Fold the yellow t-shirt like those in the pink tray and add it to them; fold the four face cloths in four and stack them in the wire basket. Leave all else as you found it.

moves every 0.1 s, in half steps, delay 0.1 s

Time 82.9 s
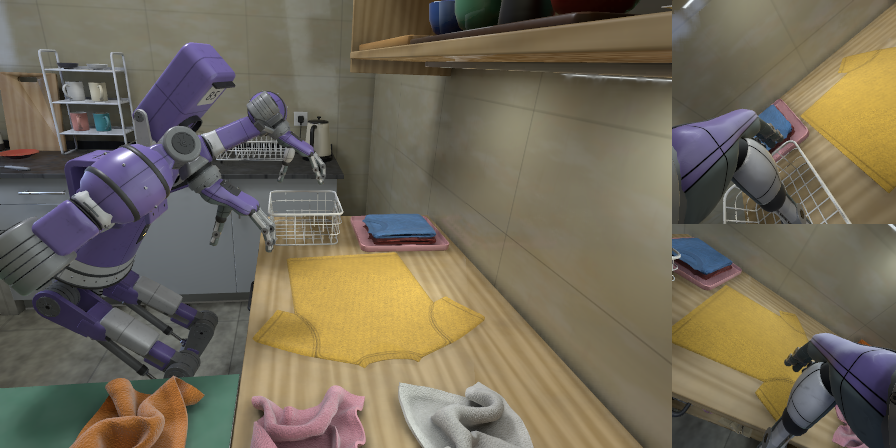C523 R455589434500600500600500500096t515488623i521606624m504606625r487607622e385574384 L478581524500600500400500500096t515512623i521394624m504394625r487393622e442550597

hold
E490499
E465495
E431491
E400486
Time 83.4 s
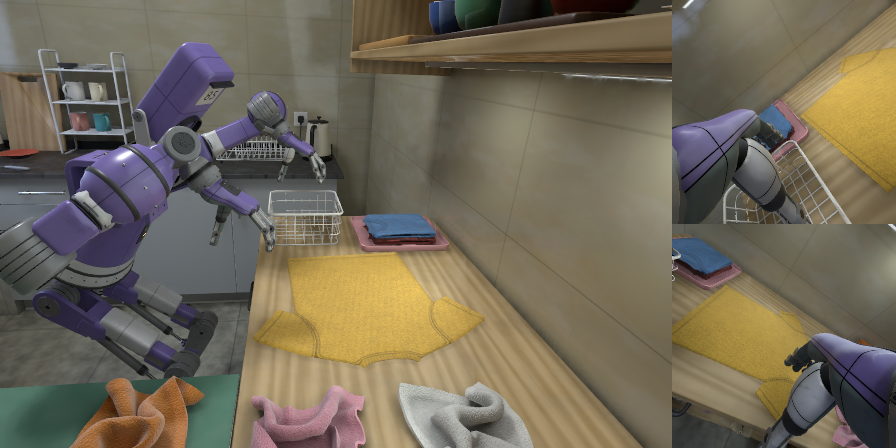C523 R455589434500600500600500500096t515488623i521606624m504606625r487607622e385574384 L478581524500600500400500500096t515512623i521394624m504394625r487393622e442550597

E382484
E384484
E403487
E437491
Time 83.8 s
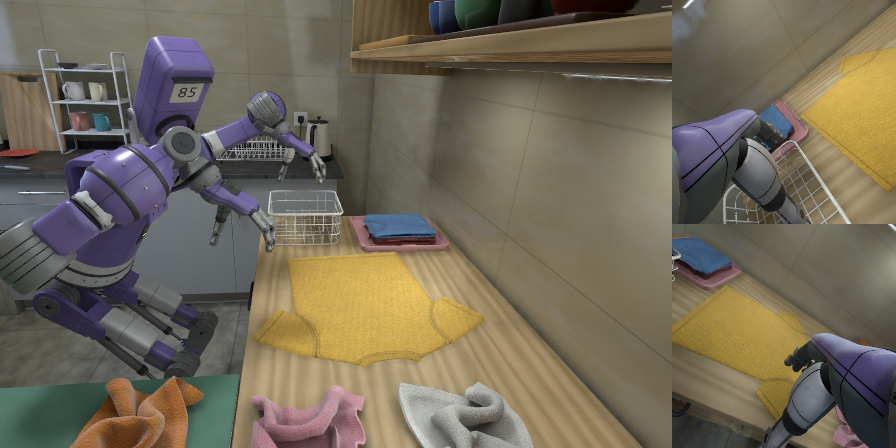C523 R455589434500600500600500500096t515488623i521606624m504606625r487607622e385574384 L478581524500600500400500500096t515512623i521394624m504394625r487393622e442550597

hold
hold
hold
hold
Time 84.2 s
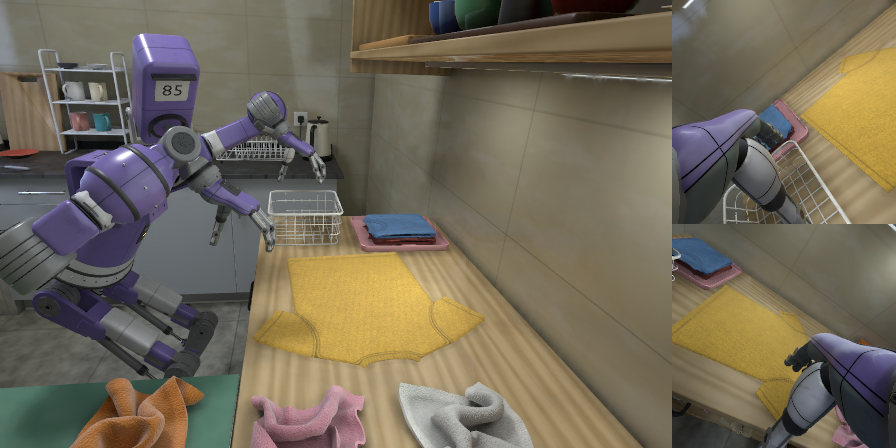C523 R455589434500600500600500500096t515488623i521606624m504606625r487607622e385574384 L478581524500600500400500500096t515512623i521394624m504394625r487393622e442550597

hold
hold
E501500
E513499
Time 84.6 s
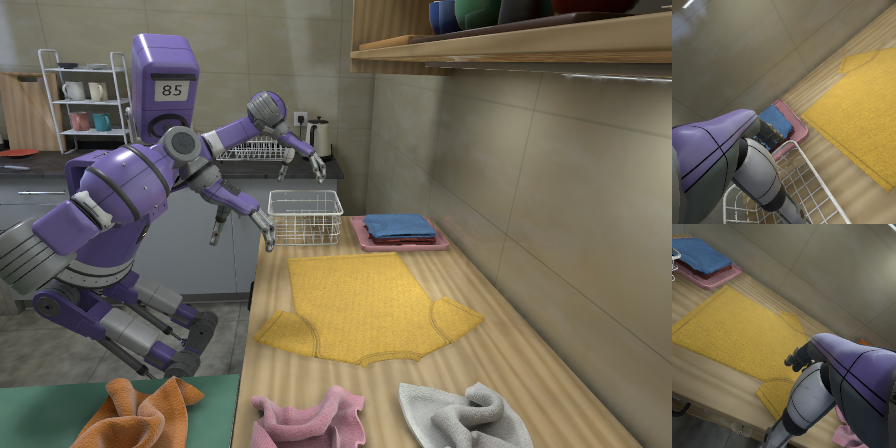C523 R455589434500600500600500500096t515488623i521606624m504606625r487607622e385574384 L478581524500600500400500500096t515512623i521394624m504394625r487393622e442550597

E538497
E571495
E603492
E630490
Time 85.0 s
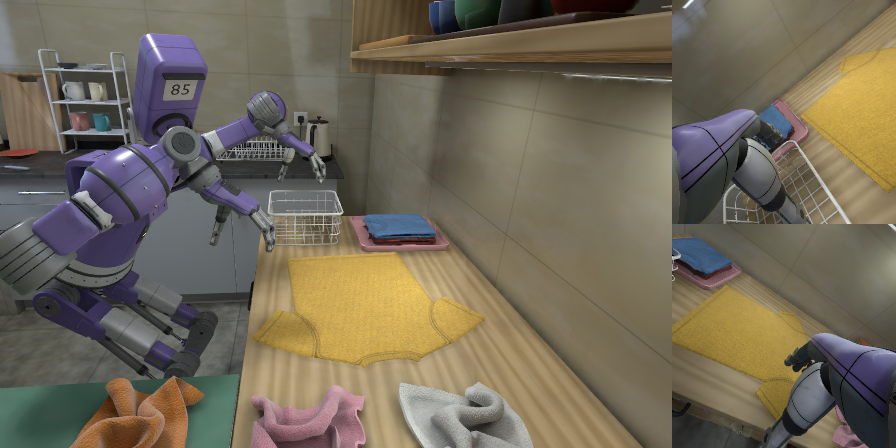C523 R455589434500600500600500500096t515488623i521606624m504606625r487607622e385574384 L478581524500600500400500500096t515512623i521394624m504394625r487393622e442550597

E647488
E652488
E646488
E629490
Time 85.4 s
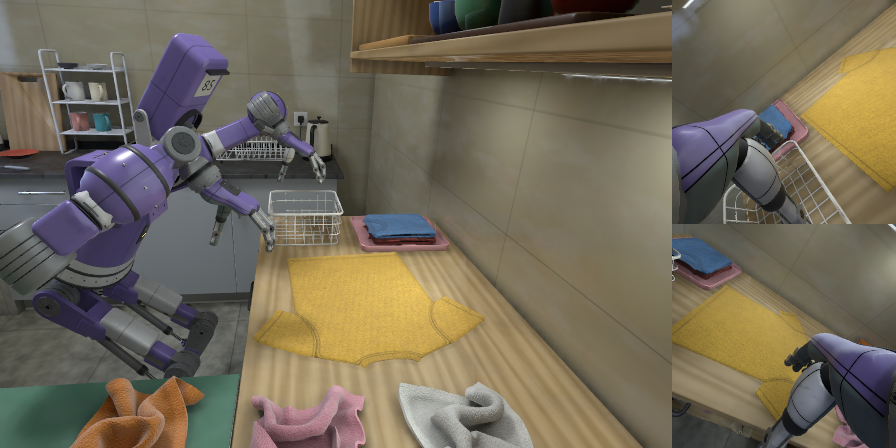C523 R455589434500600500600500500096t515488623i521606624m504606625r487607622e385574384 L478581524500600500400500500096t515512623i521394624m504394625r487393622e442550597

E602492
E567495
hold
hold
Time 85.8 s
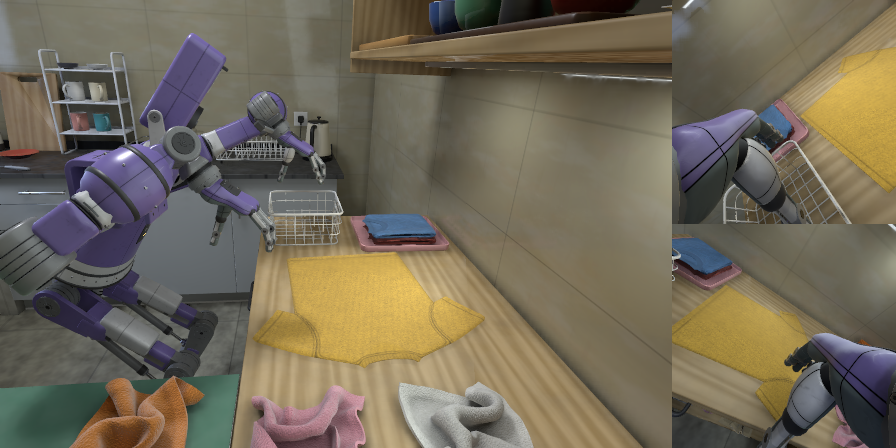C523 R455589434500600500600500500096t515488623i521606624m504606625r487607622e385574384 L478581524500600500400500500096t515512623i521394624m504394625r487393622e442550597

hold
hold
hold
hold
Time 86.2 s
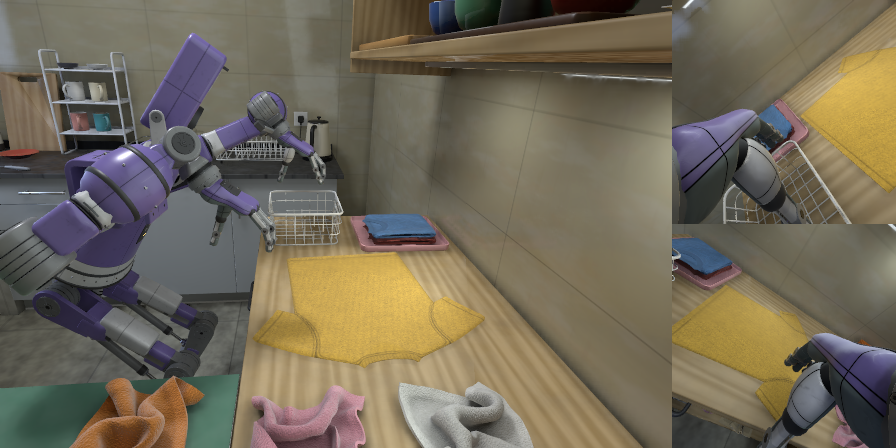C523 R455589434500600500600500500096t515488623i521606624m504606625r487607622e385574384 L478581524500600500400500500096t515512623i521394624m504394625r487393622e442550597

hold
R500496500 L500496500
R500486500e498486499 L500486500e508508496
R498474499e496472501 L498472499e511506491
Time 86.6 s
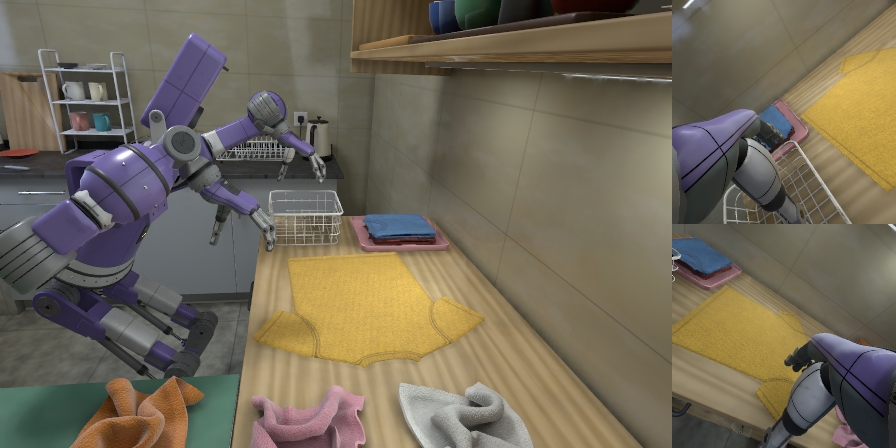C523 R455589434500600500600500500096t515488623i521606624m504606625r487607622e385574384 L478580524500600500400500500096t515512623i521394624m504394625r487393622e442550597

R498462499e494458500 L498462499e511498491
R500452500e492446500 L500452500501500498500e507488490
R500456500501500498500e494448500 L500456500e505484491
R500460500e492452500 L500460500e502478492
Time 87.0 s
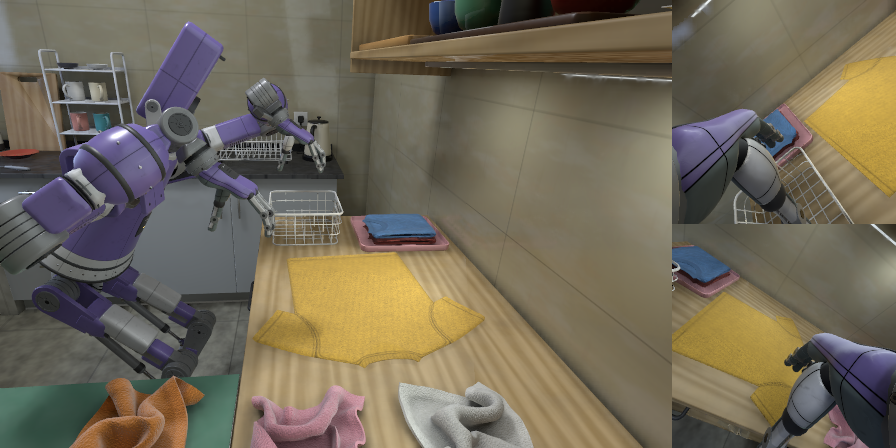C523 R454580434501600500600499500096t515488623i521606624m504606625r487607622e384565384 L477571524501600500400501500096t515512623i521394624m504394625r487393622e444549595

R500456500e491448501 L500458500e502472494
R500454500e491442501 L500454500e500472492
R500458500e493446502 L500456500e500472494
R500460500e494450500 L500460500e500474494
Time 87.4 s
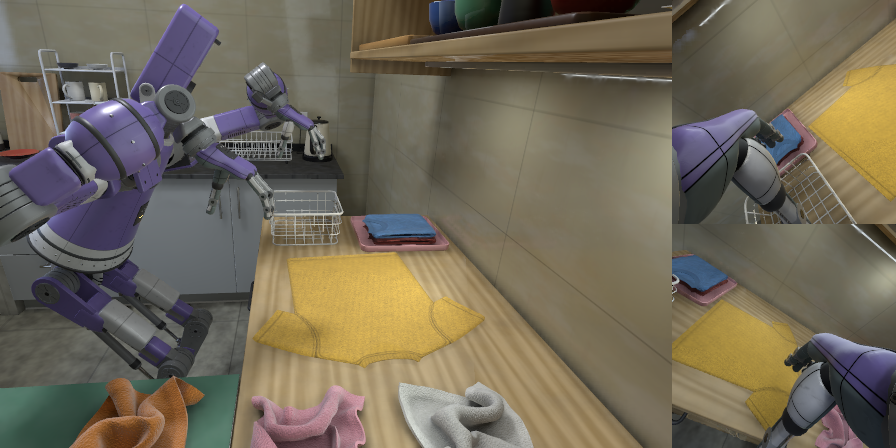C523 R454570434501600500600499500096t515488623i521606624m504606625r487607622e382554384 L477561524501600500400501500096t515512623i521394624m504394625r487393622e444544593

R500458500e493448502 L500458500e500472494
R500456500e493446502 L500458500e500470494
R500454500e491444501 L500456500e500470494
R500454500e491440501 L500454500e498468493
